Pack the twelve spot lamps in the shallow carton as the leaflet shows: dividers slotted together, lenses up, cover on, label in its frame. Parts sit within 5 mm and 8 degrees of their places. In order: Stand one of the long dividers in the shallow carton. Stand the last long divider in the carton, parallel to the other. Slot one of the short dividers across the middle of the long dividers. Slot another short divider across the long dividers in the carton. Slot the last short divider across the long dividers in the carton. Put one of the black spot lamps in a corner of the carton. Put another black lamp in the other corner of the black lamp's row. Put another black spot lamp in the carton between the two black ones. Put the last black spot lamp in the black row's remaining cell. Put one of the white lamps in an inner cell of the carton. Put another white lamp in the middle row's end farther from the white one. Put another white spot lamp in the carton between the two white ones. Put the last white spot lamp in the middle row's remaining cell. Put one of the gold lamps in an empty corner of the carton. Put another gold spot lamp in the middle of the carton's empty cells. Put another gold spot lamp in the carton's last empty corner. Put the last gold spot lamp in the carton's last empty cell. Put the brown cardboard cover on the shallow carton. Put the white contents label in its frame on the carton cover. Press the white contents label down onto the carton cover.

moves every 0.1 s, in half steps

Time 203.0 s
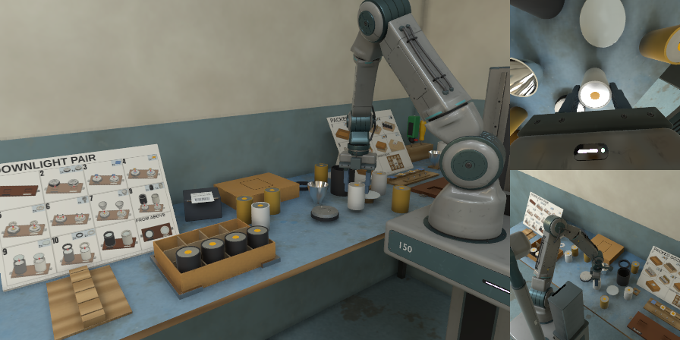C516 R582599528500600500591500458054e577474473

R482396489500498500500
R463398476500494500500
R441412460500490500500
R424436447500486500500
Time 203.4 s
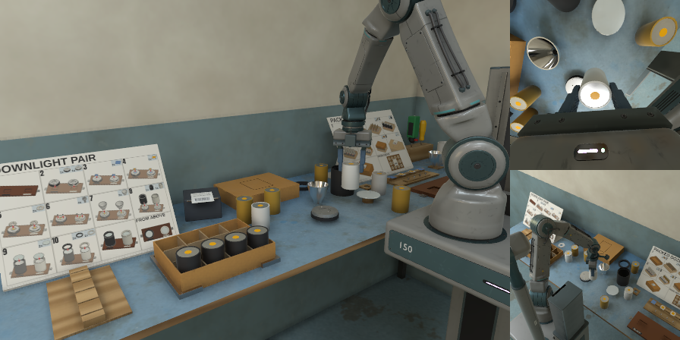C516 R573580523500600500592500462054e584465458

R411462439500484500500
R404484437498482501500
R400496434498482501500
R400502434498484501500
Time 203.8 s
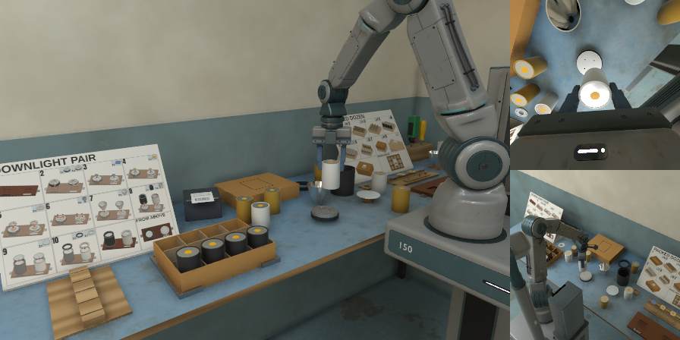C516 R554576510500600500596500473054e584463449

R402504433500484500500
R402502433500482500500
R402502433500482500500
R402502433500484500500
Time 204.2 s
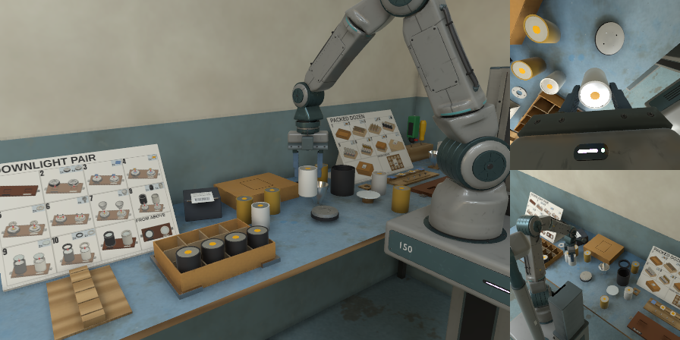C516 R534577497501600500599499485054e579464443

R400502434500484500500
R400502434499482503500
R400502434499482503500
R402502433500482500500
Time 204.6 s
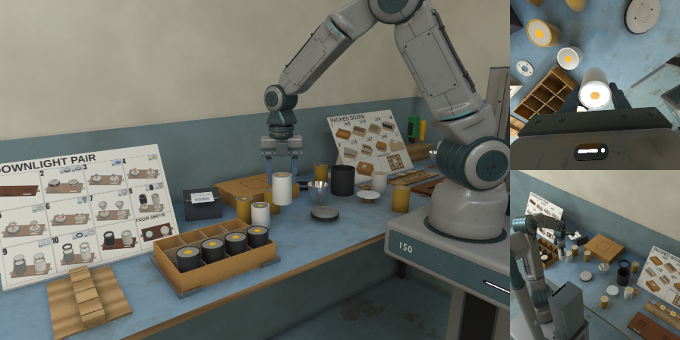C516 R514578484500600500600500496054e571468438

R402502433500484500500
R402502433500484500500
R401502436499484503500
R400502434501482502500
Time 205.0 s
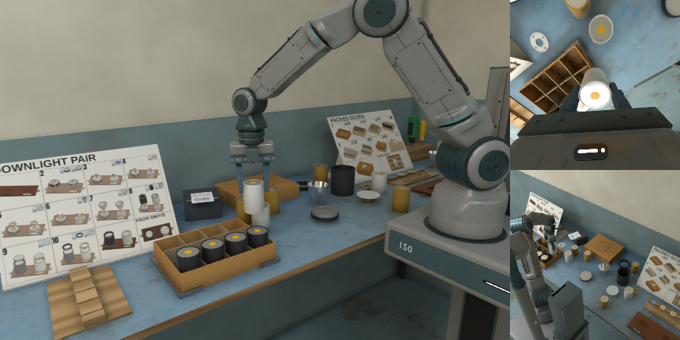C516 R494578470500600500600500508054e561474433

R403502435501482502500
R413502440500484500500
R429502452498488501500
R454502469498492501500
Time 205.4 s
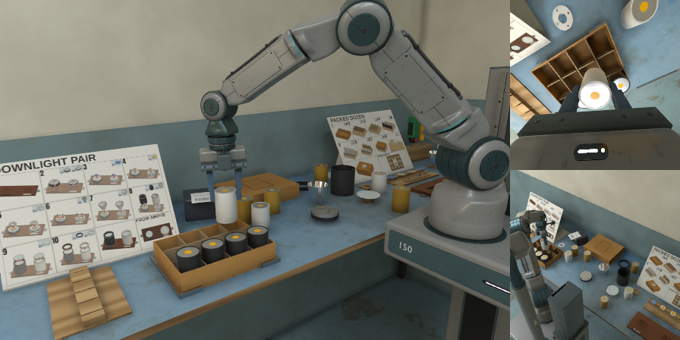C516 R478579459501600500598499518054e552482429

R479500486
hold
hold
hold
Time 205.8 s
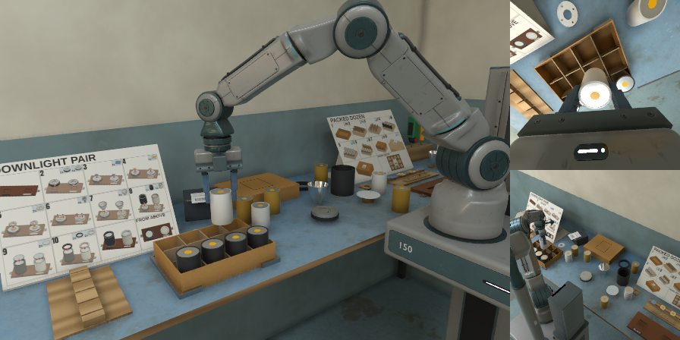C516 R477579458500600500598500519054e551484429

R503526501
R504554501
R504564501502500499500
R503552501503500501500
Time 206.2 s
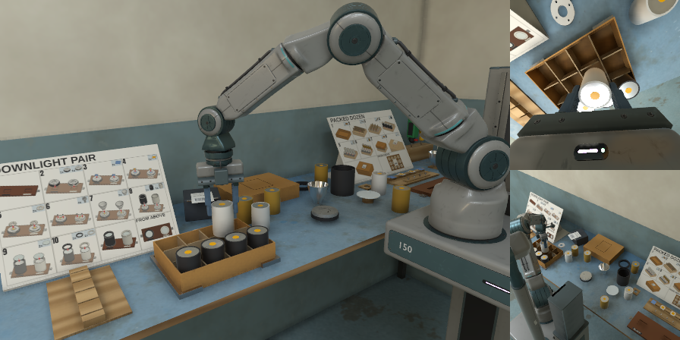C516 R477588459500600500598499519054e548486429

R502544499
R500544500
R500550500
R503552501
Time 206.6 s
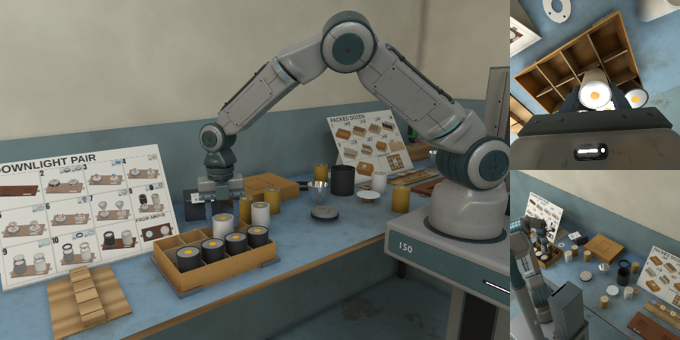C516 R477598459500600501598500519054e545490429

R503544501
R500528500
R500512500
hold
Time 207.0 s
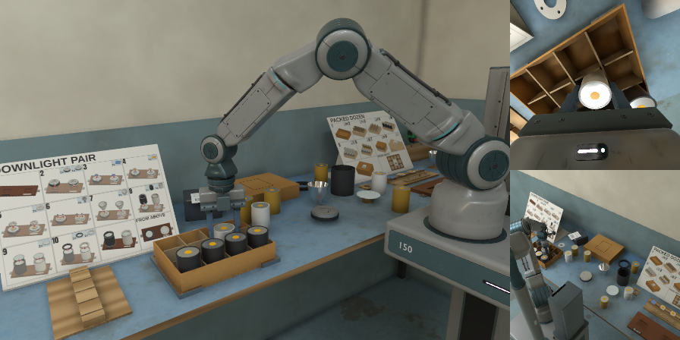C516 R477603459500600501598500519054e542493429

R500498500
hold
hold
R500500500500500500524
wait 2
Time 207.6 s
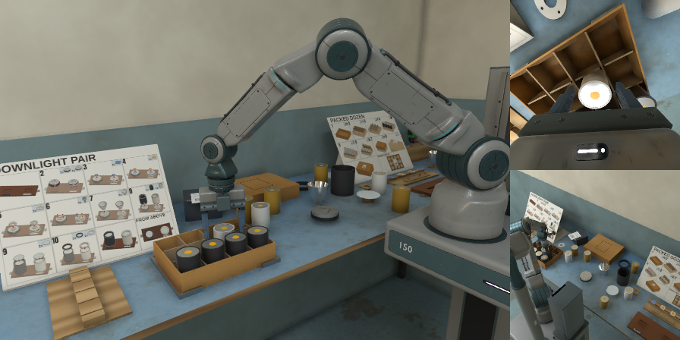C516 R477603459500600501598500519078e542493429

hold
R500480500
R500448500
R509424508500502500500
R526424521
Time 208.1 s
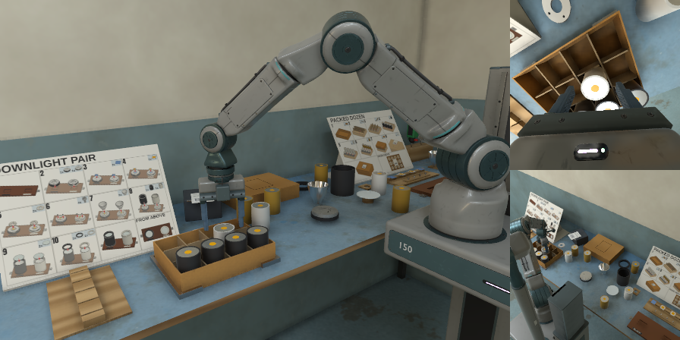C516 R478595459500600501598500518078e545489429

R549446541500504500500
R572472560500506500500
R589492574499508498500
R595498578499508498500
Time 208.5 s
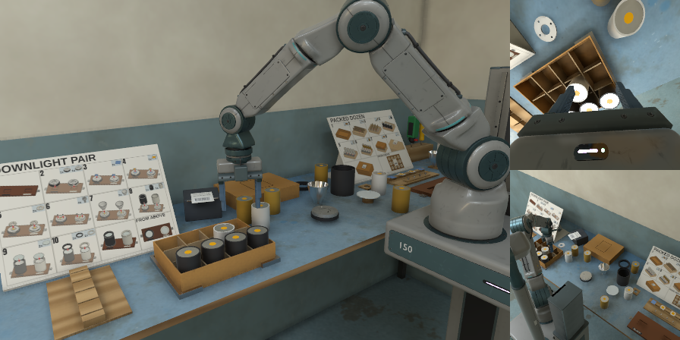C516 R491588470500600501599500515078e554480433

R595500578500508500500
R594500576500506500500
R593500579500506500500
R593498579500508500500
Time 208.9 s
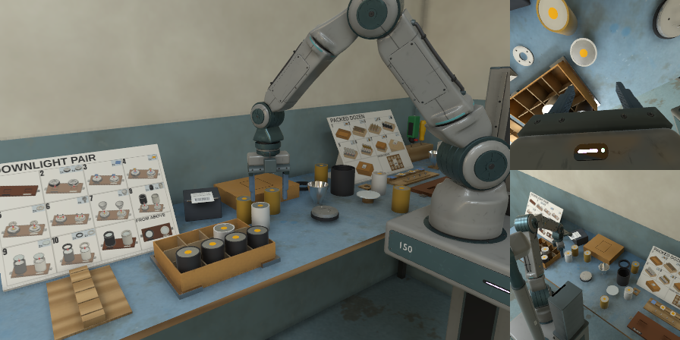C516 R509588485499600500599501510078e562474441

R595498578500508500500
R594498576501508497500
R593500577501508497500
R593500579499508498500
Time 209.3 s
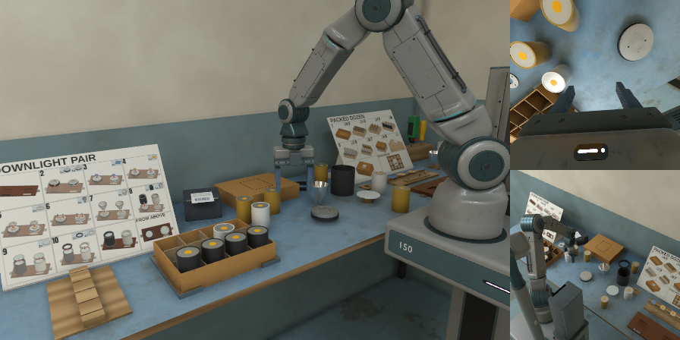C516 R528588501500600501600500504078e568470448

R595500578500508500500
R595498578500506500500
R594500576500506500500
R593500579500508500500
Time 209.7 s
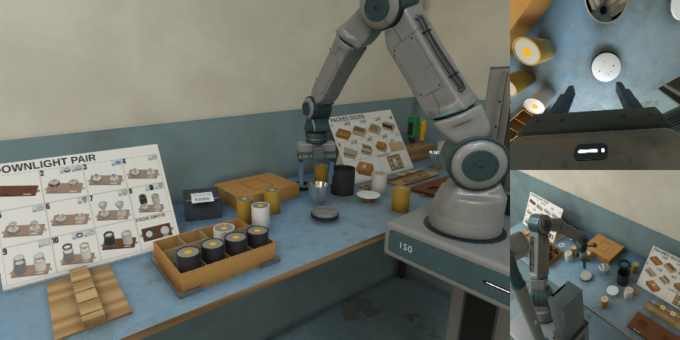C516 R548588516500600500600500500078e574469457

R593500579500508500500
R593498577502508499500
R593500577502508499500
R593500579500508500500
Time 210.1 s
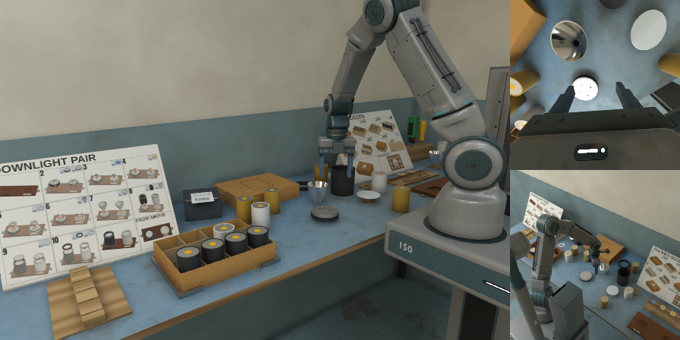C516 R566588532500600500600500494078e578470467

R593500579500508500500
R593500579500508500500
R593500577502506499500
R593500579500506500500
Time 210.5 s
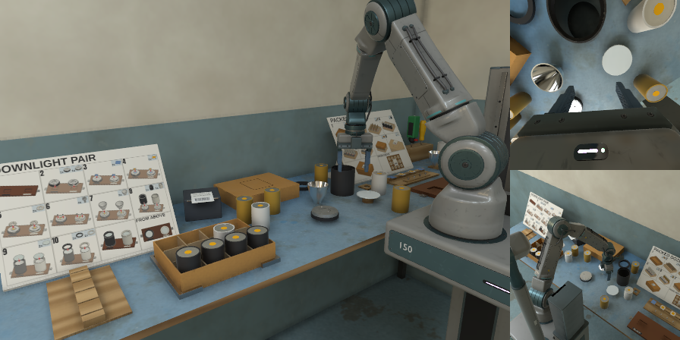C516 R585588547500600500599500489078e582474479

R593500579500508500500
R595500578500508500500
R593500577502508499500
R592500575502506499500
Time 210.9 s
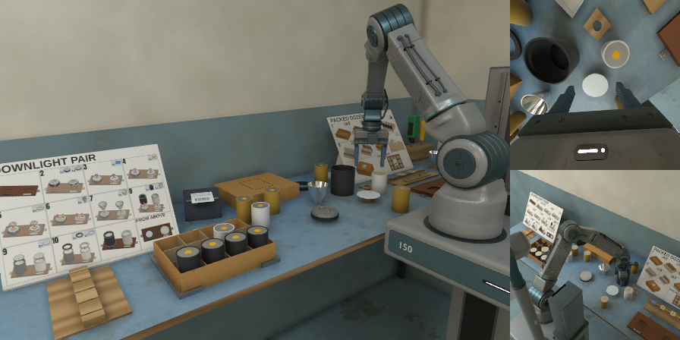C516 R604588563500600500599500484078e588480492

R576510564502506499500
R550526543
R524530522500502500500
hold
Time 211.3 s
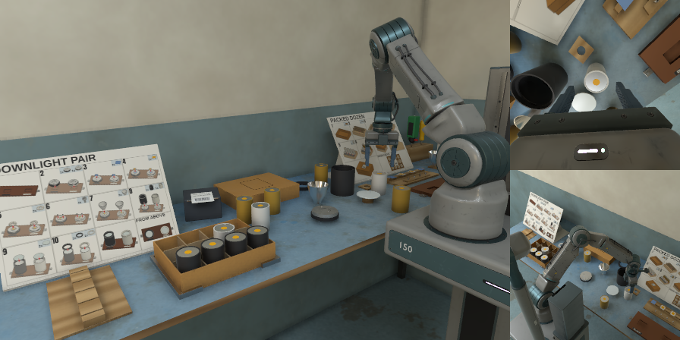C516 R616591572500600500598500481078e592486501

R503504501
hold
hold
R499530496
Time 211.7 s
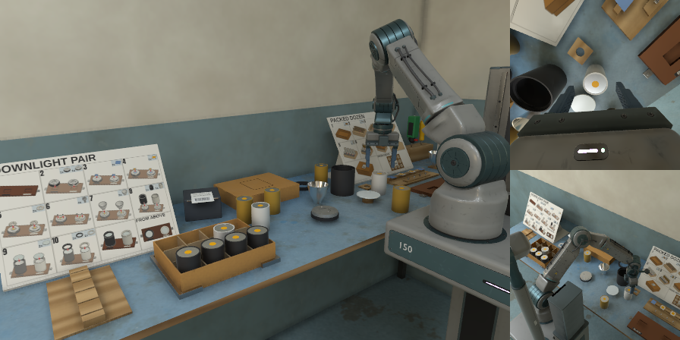C516 R616592572500600500598500481078e592487502

R498556494499502498500
R500566494
R502550499
R502528499
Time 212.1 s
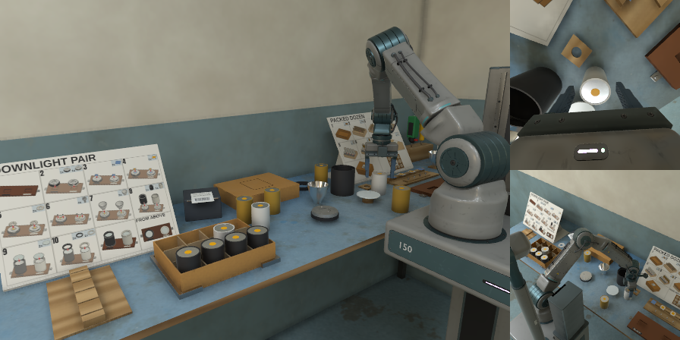C516 R616603572501600500598499480078e592491506

hold
hold
hold
R500500500
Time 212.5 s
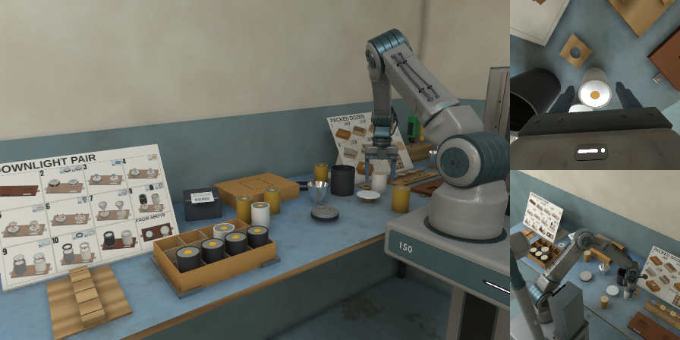C516 R616604572500600500598500480078e591492506

R500500500500500500460
R500500500500500500460
R500500500500500500460
R500500500500500500490
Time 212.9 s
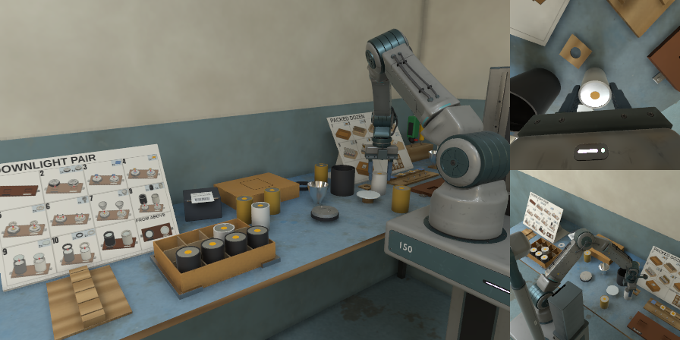C516 R616604572500600500598500480054e592492506

R500482500500500500490
R498450501500500500490
R492416496
R483396487500498500500
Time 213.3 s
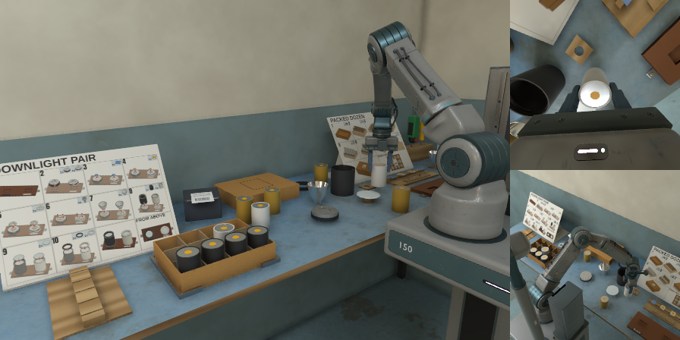C516 R615593571501600500598499480054e591488502

R468396473500496500500
R446410457500496500500
R426436442500496500500
R414462431500494500500
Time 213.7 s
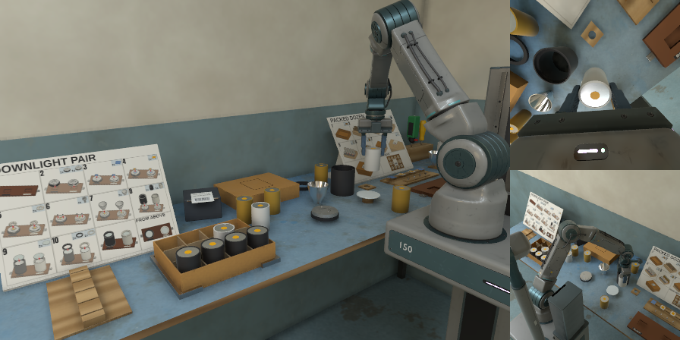C516 R604577562501600501599500483054e589477488

R409482427500494500500
R408494425498494501500
R408498425498494501500
R408500425498492501500
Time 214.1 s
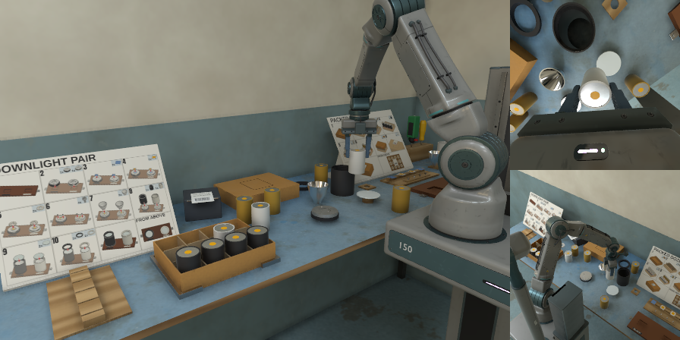C516 R585576547500600500599500488054e585470475

R407500423500494500500
R406502426500494500500
R408502425500494500500
R408502425500494500500
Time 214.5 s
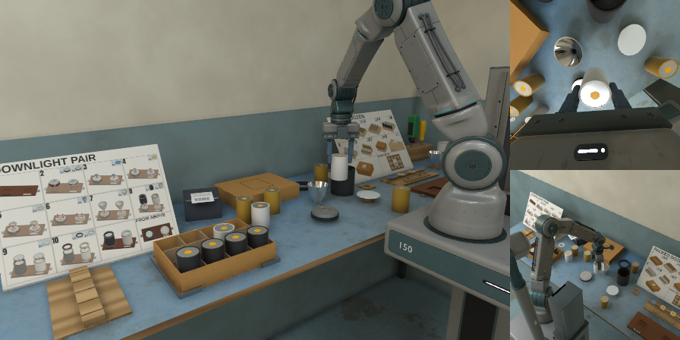C516 R566577533500600501600500492054e582467464

R408500425500494500500
R406500426498492501500
R406500426498492501500
R406500426500494500500
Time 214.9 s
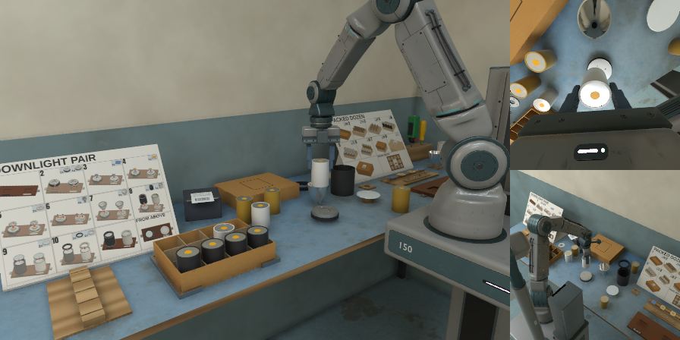C516 R547577518501600500600499497054e579466455

R408500425500494500500
R406502426500494500500
R408502425500494500500
R408502425500494500500
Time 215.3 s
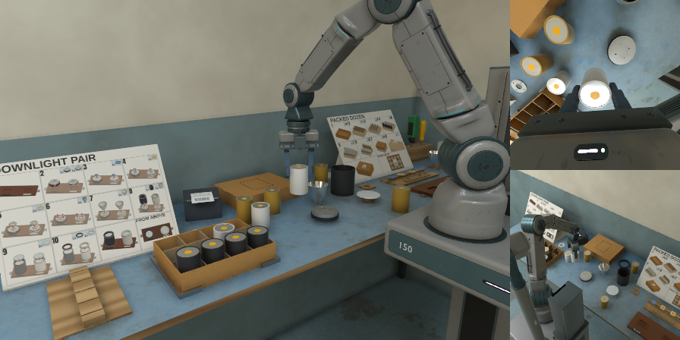C516 R529577503501600501600499501054e574467448

R408500425498494501500
R407502427498494501500
R407502427501494502500
R406502426501492502500
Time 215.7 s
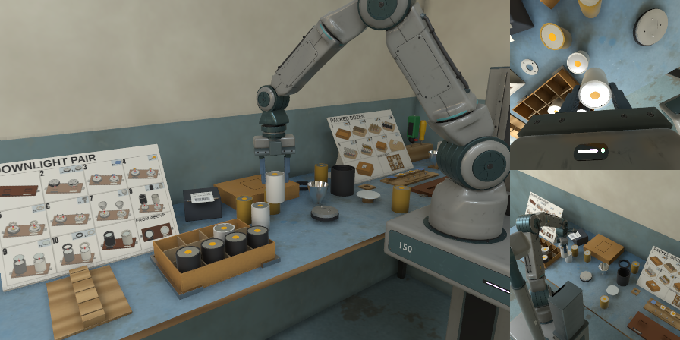C516 R510578488500600501600499505054e567470442

R408500425500492500500
R406502426500494500500
R406502426500494500500
R408500425499494503500
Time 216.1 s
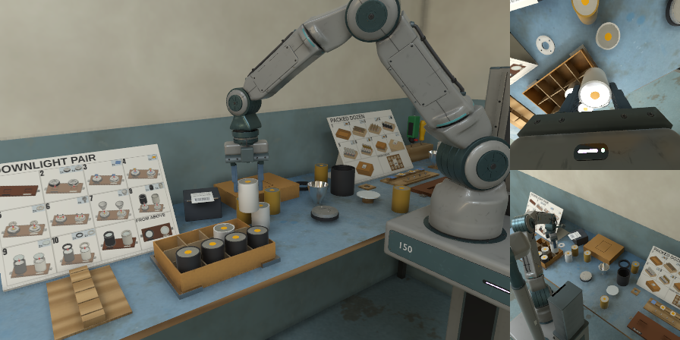C516 R491578473501600501600499510054e559476436

R408500425499494503500
R409502427500494500500
R406502426500494500500
R406502426500492500500
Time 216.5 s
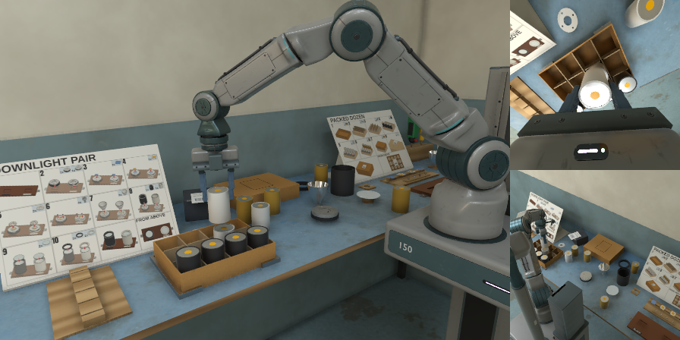C516 R472578458501600500599499514054e549485430

R406500426
R407502427501494502500
R417502433499494503500
R434502446498494501500
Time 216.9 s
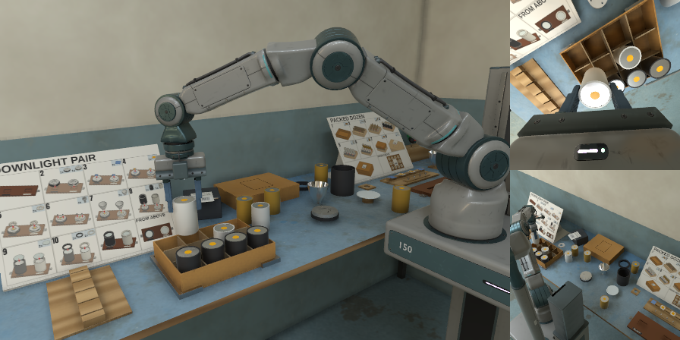C516 R455579444500600500598499518054e539497426

R458500468
R480500485
hold
hold
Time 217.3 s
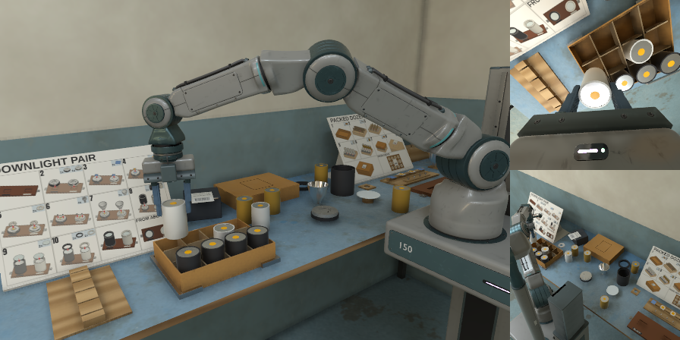C516 R451579441501600500598499519054e536503426

hold
R499528503
R499552504
R501564504
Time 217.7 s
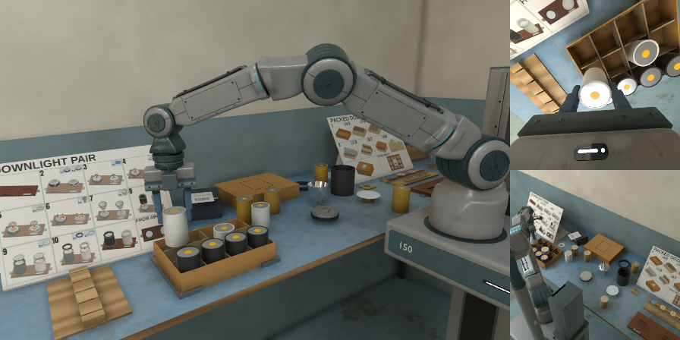C516 R451586442501600500598499519054e535505426

R500552500
R502542499
R500544500
R501548502
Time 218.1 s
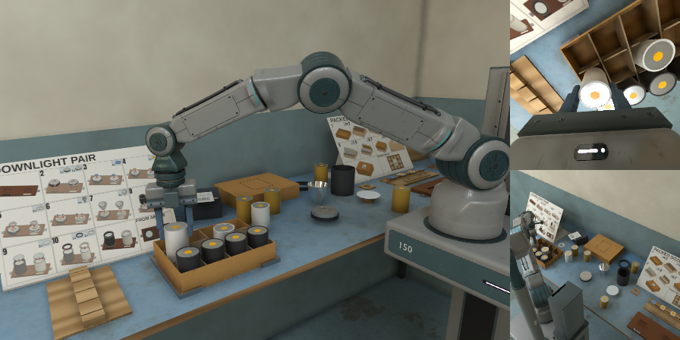C516 R451595442501600500598499519054e533508426

R501550502
R502542499
R502530499
R500514500
